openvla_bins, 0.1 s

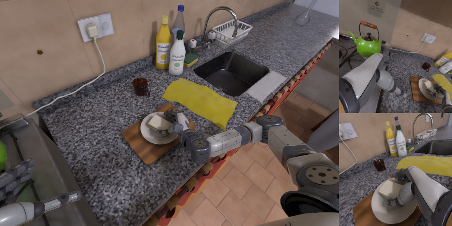R -25 40 671, -75 8 66, 35 -79 50, 70, tips 15 4 125, 21 89 125, 4 89 125, -13 90 121, -30 92 108. L -217 122 299, 32 -15 94, 89 38 -24, 96, tips 15 12 123, 21 -106 124, 4 -106 125, -13 -107 122, -28 -104 102. Camera 612, 7 -64 -77

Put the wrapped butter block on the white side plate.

132 121 124 124 129 121 200 128 126 128 128 129 128 128 129 128 128 129 128 130 128 129 128 128 128 128 128 128 255 128 128 128 128 128 128 128 128 128 128 128 128 128 128 128
